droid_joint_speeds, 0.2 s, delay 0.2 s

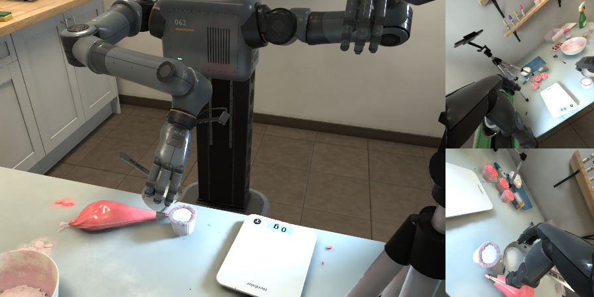R joints 84 25 -69 79 -134 86 -126, 593 69 127, 6 -30 -95, 98 18 0, 69, tips 17 5 123, 27 90 125, 6 92 125, -16 84 121. L joints 20 93 30 113 95 -101 30, 452 404 452, 0 0 -100, -100 0 0, 96, tips 17 13 122, 29 -106 123, 6 -107 125, -18 -107 121. Torso joints 554. Camera 1217 372 670, -81 -23 -54, -28 96 0

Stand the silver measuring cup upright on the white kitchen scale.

[0.06, -0.16, -0.12, -0.13, -0.09, 0.08, -0.02, 0.44, 0.000, 0.000, 0.000, 0.000, 0.000, 0.000, 0.000, 0.000, 0.000, 0.000, 0.000, 0.000, 0.00, 0.00, 0.00, 0.00, 0.00, 0.00, 0.00, 0.00, 0.000, 0.000, 0.000, 0.000, 0.000, 0.000, 0.000, 0.000, 0.000, 0.000, 0.000, 0.000, 0.000]
